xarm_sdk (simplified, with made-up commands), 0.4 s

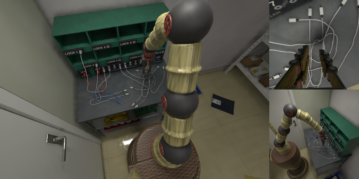R 606 -77 941, 12 -4 -99, -34 -94 0, 25. Base. Camera 43 173 1694, 48 -13 -87, -26 -97 0
arm.set_servo_cartesian([606.1, -76.7, 940.6, 179.9, -7.4, -19.9])
arm.set_gripper_position(161)
base.move(0.0, 0.0, 0.0)

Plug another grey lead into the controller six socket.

arm.set_servo_cartesian([657.6, -89.8, 928.7, 180.0, -8.7, -21.3])
arm.set_gripper_position(158)
